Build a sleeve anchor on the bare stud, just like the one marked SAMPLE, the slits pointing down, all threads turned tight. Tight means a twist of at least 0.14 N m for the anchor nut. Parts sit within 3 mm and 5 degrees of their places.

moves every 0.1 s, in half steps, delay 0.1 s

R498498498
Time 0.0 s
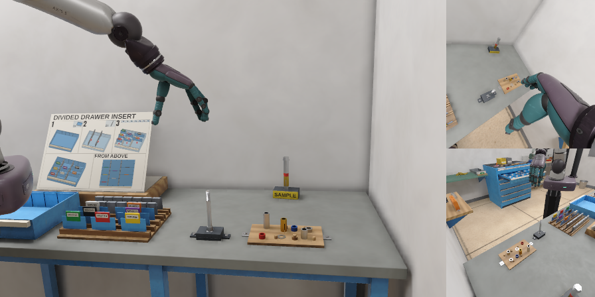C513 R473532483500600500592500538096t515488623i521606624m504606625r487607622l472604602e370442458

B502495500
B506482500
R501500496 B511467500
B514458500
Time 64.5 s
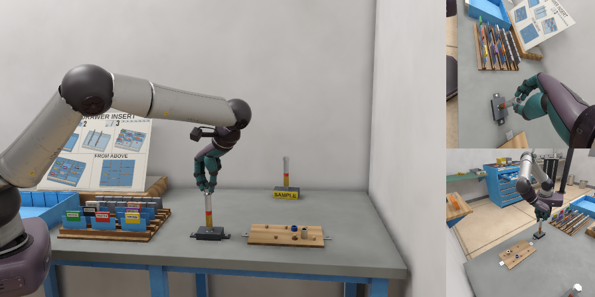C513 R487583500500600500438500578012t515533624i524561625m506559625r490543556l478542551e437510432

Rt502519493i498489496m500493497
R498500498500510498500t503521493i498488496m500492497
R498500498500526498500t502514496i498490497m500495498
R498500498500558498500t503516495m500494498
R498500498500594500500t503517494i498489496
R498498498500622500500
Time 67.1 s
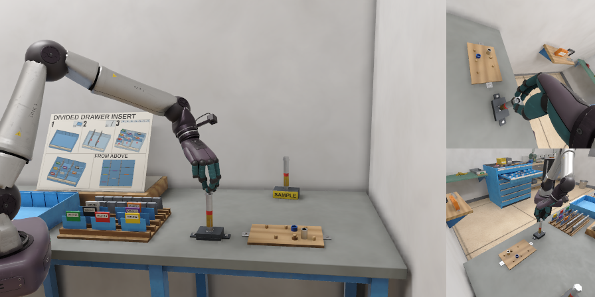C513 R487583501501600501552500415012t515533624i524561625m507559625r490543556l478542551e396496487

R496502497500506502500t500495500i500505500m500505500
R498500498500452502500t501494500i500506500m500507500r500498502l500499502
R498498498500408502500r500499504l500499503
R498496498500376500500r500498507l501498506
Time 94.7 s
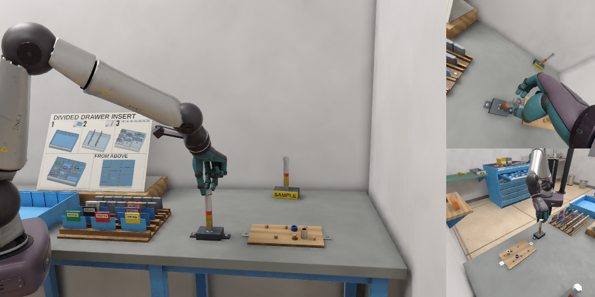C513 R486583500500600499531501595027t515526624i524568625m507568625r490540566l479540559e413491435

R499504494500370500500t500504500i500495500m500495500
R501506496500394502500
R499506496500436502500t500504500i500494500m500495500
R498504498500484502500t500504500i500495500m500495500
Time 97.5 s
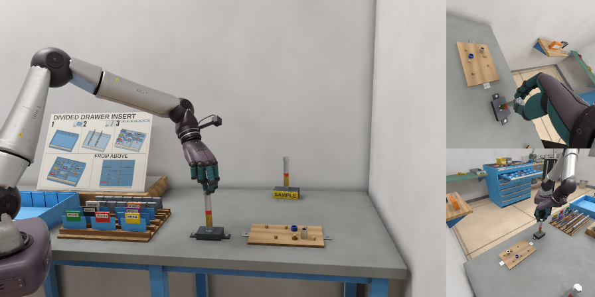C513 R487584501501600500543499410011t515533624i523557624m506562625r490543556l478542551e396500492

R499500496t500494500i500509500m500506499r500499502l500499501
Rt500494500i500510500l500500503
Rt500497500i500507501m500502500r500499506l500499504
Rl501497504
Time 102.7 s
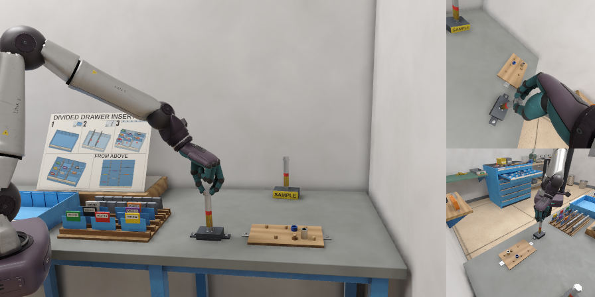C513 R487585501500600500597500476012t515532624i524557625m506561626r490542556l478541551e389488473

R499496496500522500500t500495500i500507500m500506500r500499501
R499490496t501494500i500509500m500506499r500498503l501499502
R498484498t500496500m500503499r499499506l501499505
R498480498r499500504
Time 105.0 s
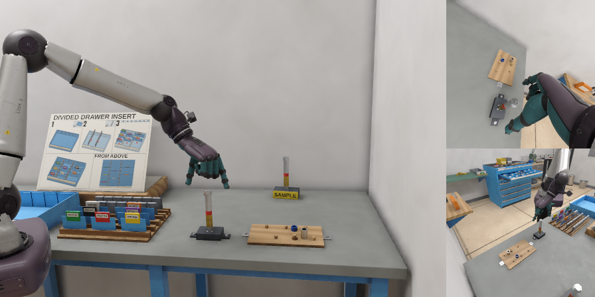C513 R487580501500600500591500458072t515488623i515606624m506544575r490540566l478539560e388489476

R498500498500476500500
R499500496500456500500i500485501
R498502498500440500500t500509500i500490500
R499504496500424500500t500509500i500489500
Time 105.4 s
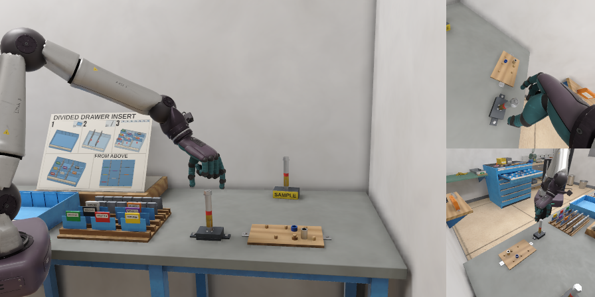C513 R486580501500600500595500468048t516504625i515589626m506544574r490540566l478539560e388488473

R496506497500414500500t500511500i500489500
R497504495500412498500t500510500i500489500
R499504494500416498500t500509500i500489500
R499502494502420498500t500508500i500494500
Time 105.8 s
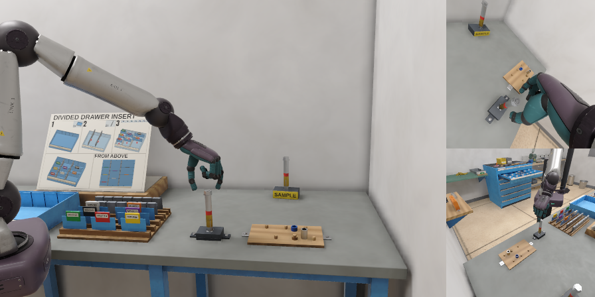C513 R486582501499600499599501512030t516515625i515576626m506544574r490540566l478539560e390485463

R501502496502422498500t500503499i500497499
R501502496502422500500i500497499
R500502498500416500500t500504499i500495499
R500502498502408500500t501520495i502481495m500500498r500501498l501500498
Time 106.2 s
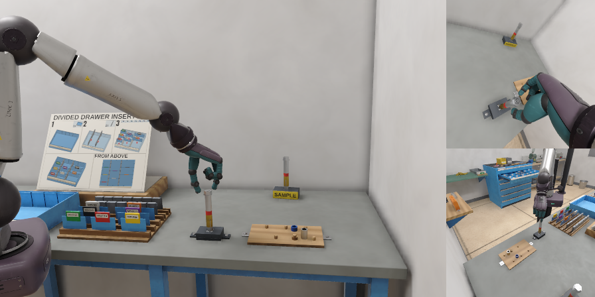C513 R486583500500600499585501553021t515521624i516570625m506544574r490540566l478539560e396485451

R500504498502402498500t503534489i505469488m500500497r500500497l501500497
R500504498502400498500t499498501i499503501m500500501r500500501l501500500
R501506496502404500500t499491503i498513504m500500502r500500502l500500501
R501508496502412500500t499488503i498516504
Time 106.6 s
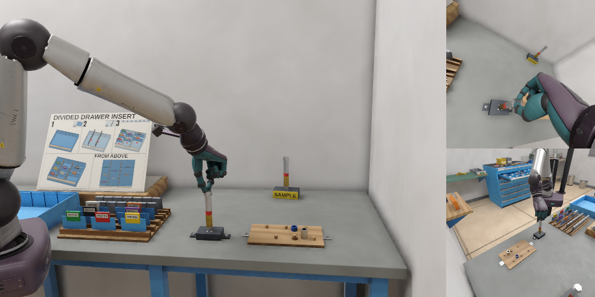C513 R487583500500600499547500588000t516535622i516556622m506544572r490540564l479539558e407488440

R501510496500426502500t500494502i499514503l500500501
R499512496500440502500t500499500i499511502
R496514497498456502500i499508501
R496514497498470502500
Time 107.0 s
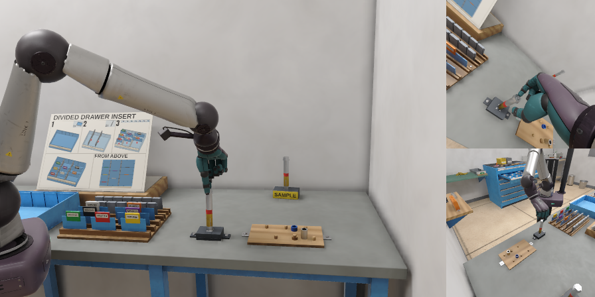C513 R487583500501600501505499600016t515524625i515568625m506544574r490540566l479539560e418494435

R494514499498482502500
R496502497498490500500i500497500
R496498497i500494499
Ri501494499
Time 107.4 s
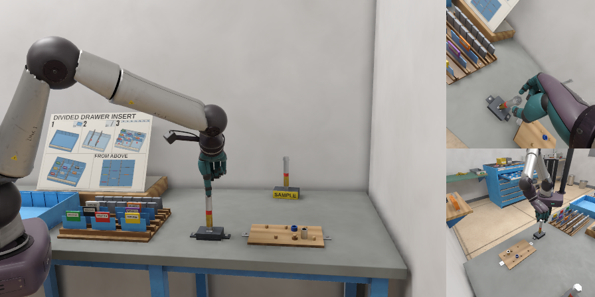C513 R487585500500600501491500600018t515525624i514574626m506544574r490540566l479539560e422497434

hold
Ri500498500
hold
hold
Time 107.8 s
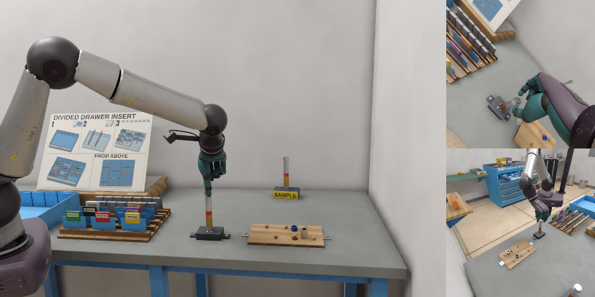C513 R487584500501600500491500600016t515525624i515569625m506544574r490540566l479539560e422497434

R500500500500488500500
R500500502500478500500
R499500504500468502500
R499500504500466502500
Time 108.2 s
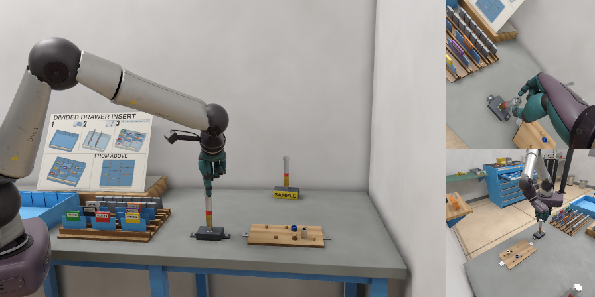C513 R487585500501600500486500599016t515525624i515568626m506544574r490540566l479539560e423498434

hold
R498500502500486500500
hold
R498498500t500505500i500494500
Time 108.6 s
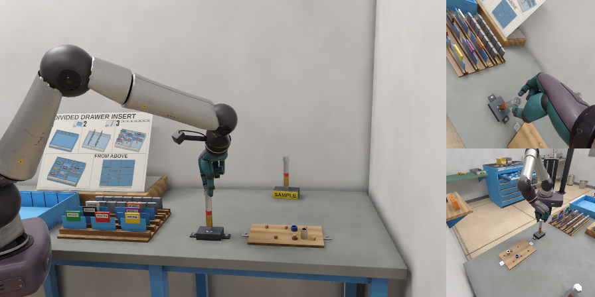C513 R487585501500600500472500596015t515525624i515568626m506544574r490540566l479539560e427501435

hold
Ri500494500
Rt500504500i501495500
Rt500504500
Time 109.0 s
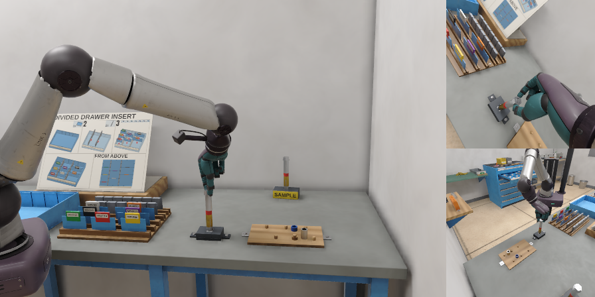C513 R487585501500600500471500596009t515529624i515563626m506544574r490540566l479539560e428501435

Rt500506498i501492497
Rt502521492i503478491m500500497r500500497l500500498
Rt504532485i506468483l501500497
Rt505534484i507468483m500500497r500500497
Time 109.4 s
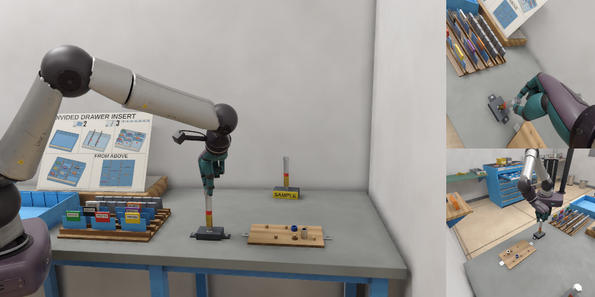C513 R487585501500600500471500596005t515531624i516560625m506544573r490540565l479539559e428501435

R496498497500510500500t505537482i508464480m500500497r500500497l501501497
R497498495500520500500m500500497r500500497
R499498496500534500500t504534483i507466481m500500497r500500497l500500498
R498498500500546500500t504531486i506469484m500500497r500500497l500500498
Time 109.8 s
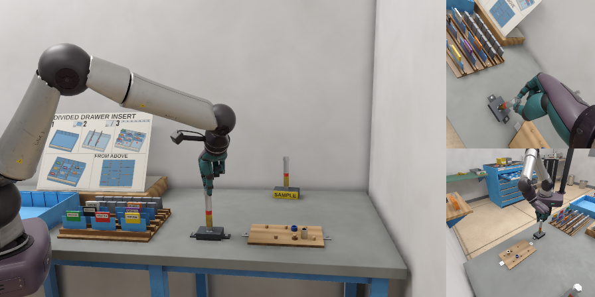C513 R487585501500600500477500597004t515532624i516559625m506544569r490540561l479540555e427500435

R500498500500558500500t504528488i506472486m500500497l500500498
R498498500500568498500t505525490i505474488m500500497r500501497l500501498
R498498498500574498500t505523491i504476489m500500497l500501498
R498496498500576498500i504477490m500500497
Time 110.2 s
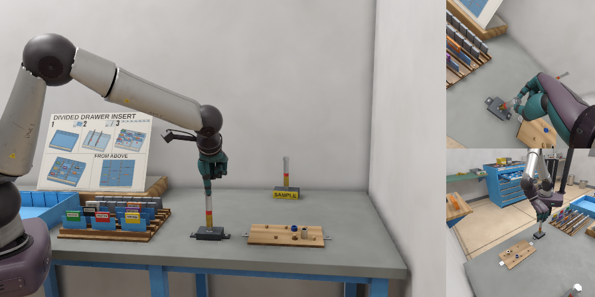C513 R487585501500600500509500600005t514532624i516560625m506544566r491541558l479540553e420496435

R498496498500578500500t504522492i504478491r499501499l500501499
R498496500500576500500t504521492m500501498r499501499l500501499
R498496500500570500500t505523491i499476489
R498496500500562498500t507523491i499475488r500501499
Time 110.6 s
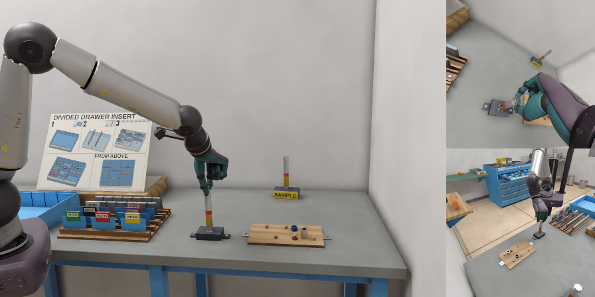C513 R487585501499600500550500587004t512533623i521559625m506545563r490542557l478541551e410489440

R498496498500552498500t509524491r500502499
R498498498500544498500t509525490i501474488
R498498498500534500500
R498498500500526500500i503475488
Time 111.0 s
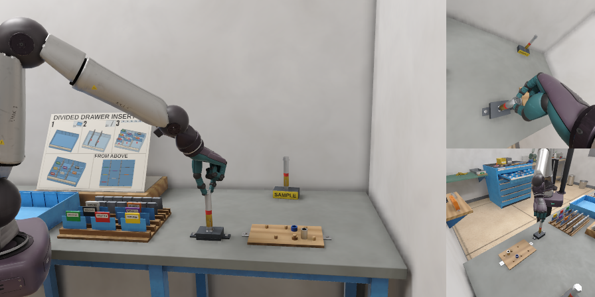C513 R487585501500600500573500568005t515532624i517559625m506545562r490543556l478542551e403486446

hold
Ri505476489
hold
hold
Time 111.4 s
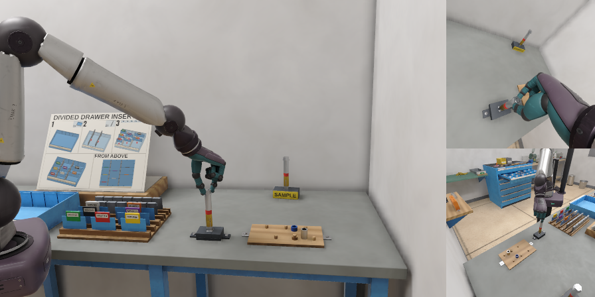C513 R487585501500600500579500562005t517532624i516559625m506545562r490543556l478542551e400486449

Rt503526489i505475488
hold
R498498498500506500500t504534484i507467483
R498498498500514500500t504536482i507466481
R498498498500522500500t504538481i508464480
R498498498500528500500
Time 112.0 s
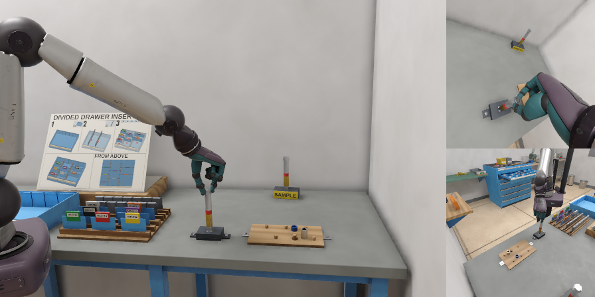C513 R487585501500600500580500560005t517532624i516559625m506545562r490543556l478542551e400486449

R498498498500530500500
R498498498500530500500
R498498498500528500500
R498498498500526500500
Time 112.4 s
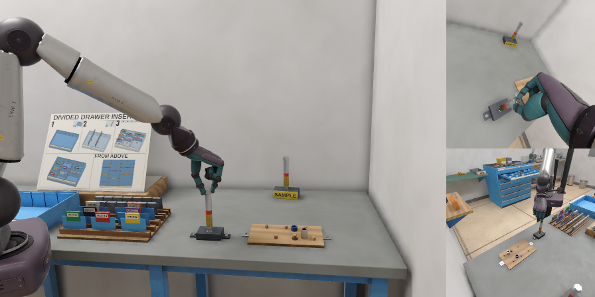C513 R487585501500600500589500547005t515532624i516559625m506545562r490543556l478542551e397485454

R498498498500522500500
hold
hold
Rt508537482
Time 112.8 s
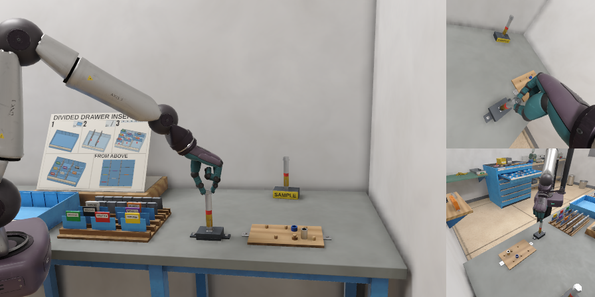C513 R487585501500600500594500535005t514532624i516559625m506545562r490543556l478542551e394485458

hold
hold
R498498498500508500500i507465481
R498498498500518500500
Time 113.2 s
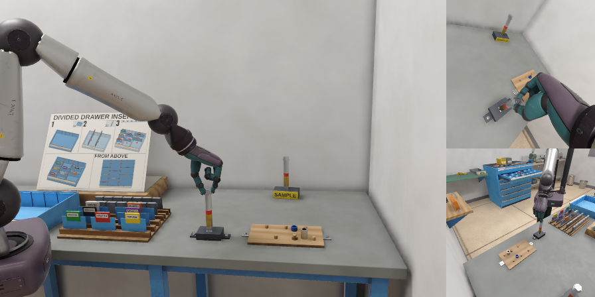C513 R487585501500600500594500534005t514532624i516559625m506545562r490543556l478542551e394485458

R498498498500524500500
R498498500500526500500
R498498498500526500500t509536483
R498498498500526500500
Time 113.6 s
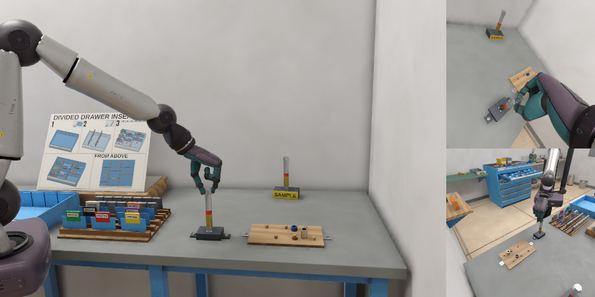C513 R487585501500600500597500524005t514532624i516559625m506545562r490543556l478542551e393485462

R498498498498526500500
R498498498498524500500t508535483i506466482
R498498500500518500500
hold
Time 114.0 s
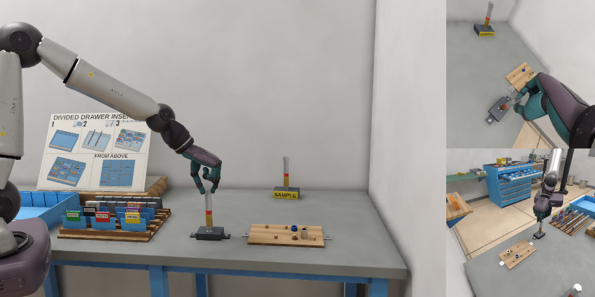C513 R487585501500600500599500510005t514532624i516559625m506545562r490543556l478542551e390486466

hold
R498498498500502500500
Rt509535484i506467483
hold
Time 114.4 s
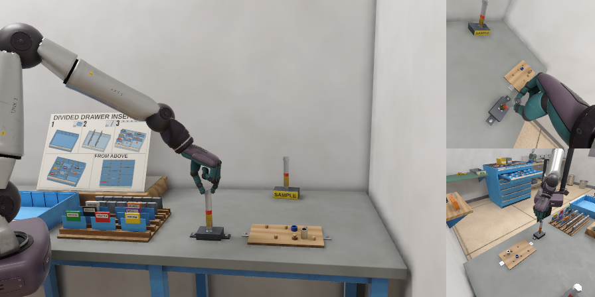C513 R487585501500600500600500506005t514532624i516559625m506545562r490543556l478542551e390486468

hold
R498498498500508500500t509534484i506468483
R498498498500516500500t509533485i506468484
R498498498500522500500i506469484
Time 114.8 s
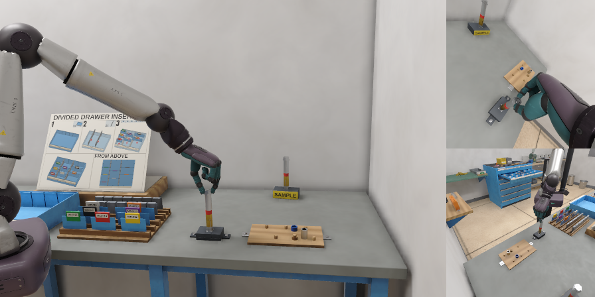C513 R487585501500600500600500505005t514532624i516559625m506545562r490543556l478542551e390486468

R500498498500524500500
R500498498500524500500t509532485
R498498498500524500500i506469485
R498498498
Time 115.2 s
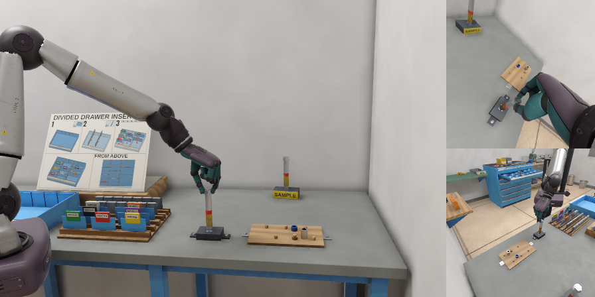C513 R487585501500600500600500493005t515532624i516559625m506545562r490543556l478542551e389487472

R498498498500510500500
hold
hold
hold
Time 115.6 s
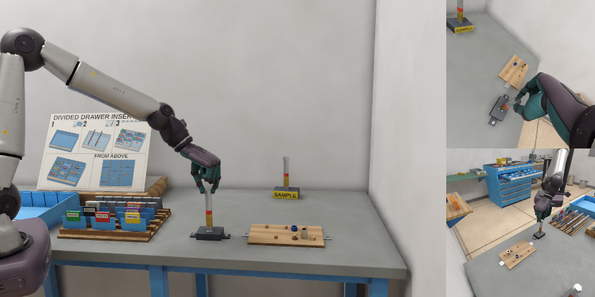C513 R487585501500600500599500485005t515532624i516559625m506545562r490543556l478542551e388488474

R498498498500508500500
R498498498500514500500t509531486i506470485
R498498498500520500500
R498498498500520500500
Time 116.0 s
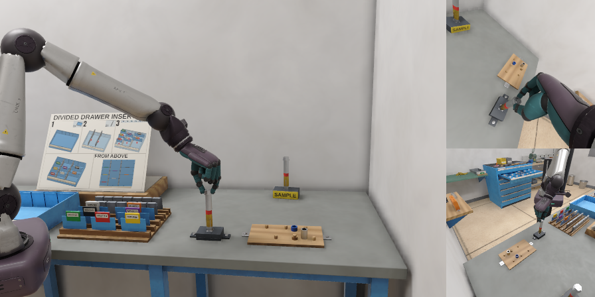C513 R487585501500600500598500481005t516532624i516559625m506545562r490543556l478542551e388488475

R498498498500522500500
R498498498500520500500
R498498498500516500500
hold
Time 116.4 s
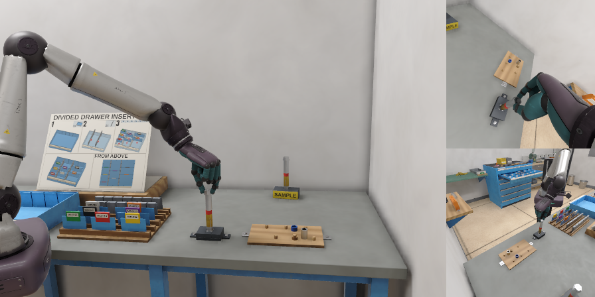C513 R487585501500600500596500470005t515532624i516559625m506545562r490543556l478542551e387489478

hold
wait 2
R500498498500506500500
R500498498500514500500
R500498498502518500500
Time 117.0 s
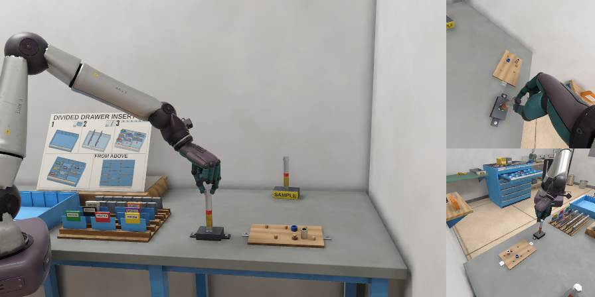C513 R487585501500600500595500468005t515532624i516559625m506545562r490543556l478542551e387490479

R498498498502520500500
R498498498502520500500
R498498498500520500500
R498498498500516500500
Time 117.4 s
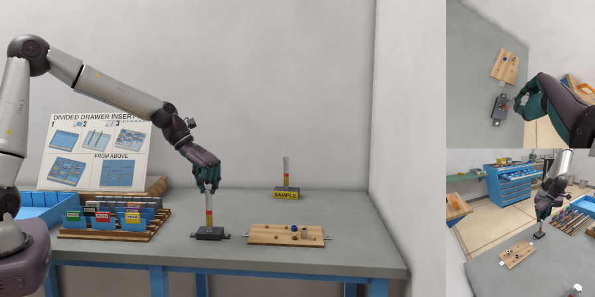C513 R487585501500600500591500459005t515532624i516559625m506545562r490543556l478542551e387491482

hold
hold
hold
R499498496500504502500
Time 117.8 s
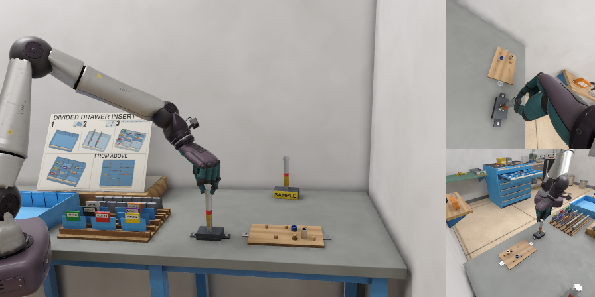C513 R487585501501600500588499453005t514532624i516559625m506545562r490543556l478542551e387492484

R499498496500506502500
R499498496500510500500
R499498494500512500500
R499498494500514500500
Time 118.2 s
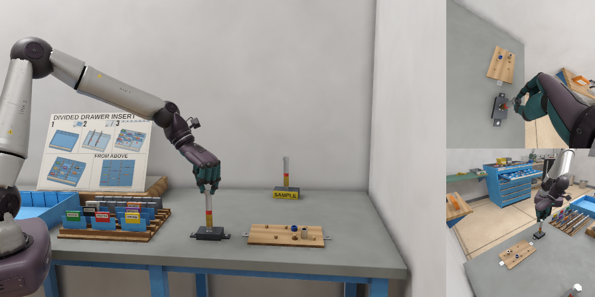C513 R487585501500600500587500450005t513532624i516559625m506545562r490543556l478542551e387492484

R499498494500514500500t513531486i506471486
R499498496500514500500
R497498495500512500500
hold
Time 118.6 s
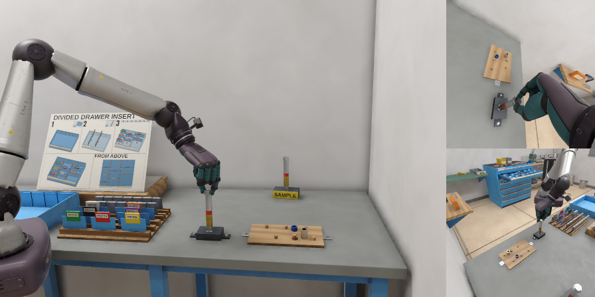C513 R487585500500600499583499444005t514532624i516559625m506545562r490543556l478542551e388493486

hold
hold
R498498498502508500500
R498498498502516500500
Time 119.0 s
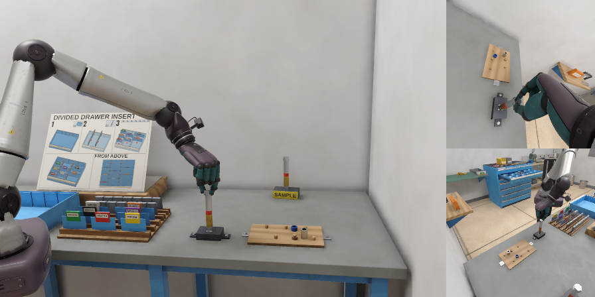C513 R487585500500600500582499442005t514532624i516560625m506545562r490543556l478542551e388494486

R498498498500522500500
R498498498500524500500
R498498498500524500500
R498498498500522500500
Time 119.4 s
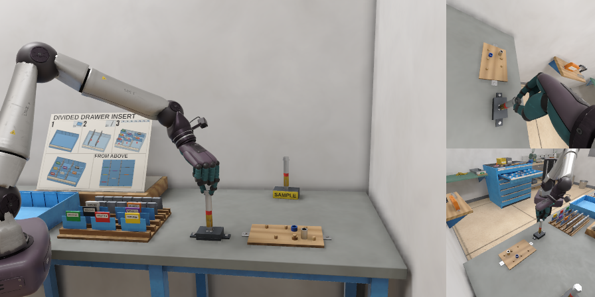C513 R487585500500600500575500434005t515532624i516560625m506545562r490543556l478542551e388495489

R498498498500516500500
hold
hold
hold
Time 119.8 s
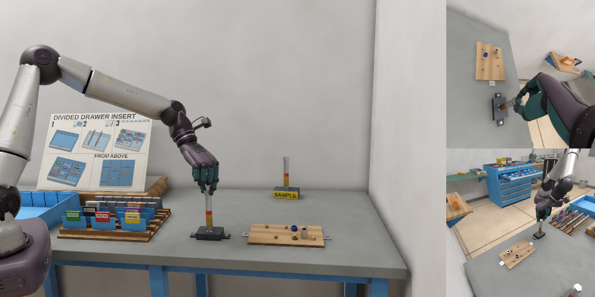C513 R487585500500600500570499428005t514532624i516560625m506545562r490543556l478542551e389497491

R499498496502508500500
R498498498502514500500
R500498498500520500500
R500498498500522500500
hold
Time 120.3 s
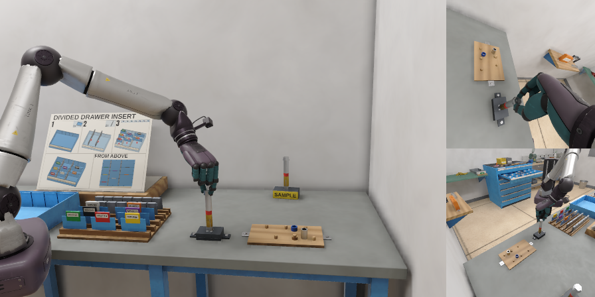C513 R487585500500600500566500425005t514532624i516560625m506545562r490543556l478542551e389497492

hold
hold
hold
Rt508517495i503485495
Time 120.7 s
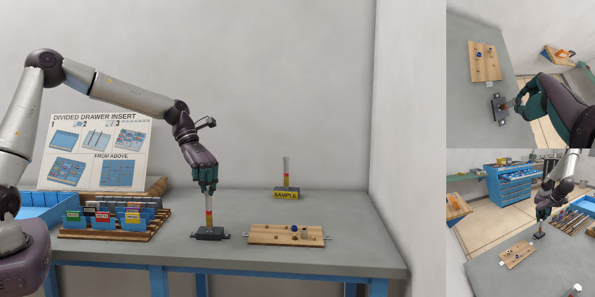C513 R487585500501600500561500421005t513532624i516560625m506545562r490543556l478542551e390499493

Rt499500500i500499500
Rt500498500i499502500
Rt500496500i498504500
Rt502491499i499510499m500500502r500499502l500499501
Rt503478500i500524499m500497504r500498505l501497503
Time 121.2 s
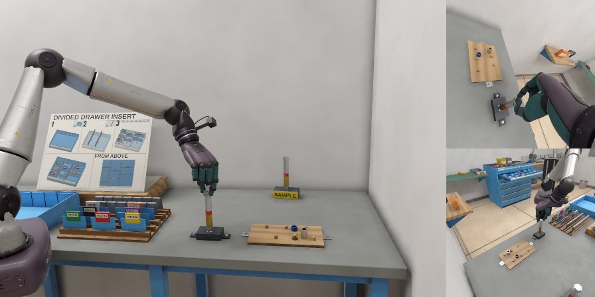C513 R487585500500600500561500421010t512529624i515562626m506545562r490543556l478542551e390499493

Rt503476500i500526499m500499506r500499504l501498505
Rt501483500i500518500m500500506r500498506
Rm500500506r500499505l500500502
Rt500498500m500500506l500500502
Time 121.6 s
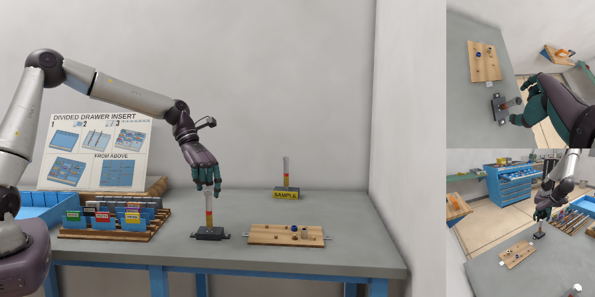C513 R487585500500600500561500420045t515506624i515588625m506544568r490542561l479539555e390499493

Rr500500502
Rr500500502l500500502
hold
Rl500500502
R498496498
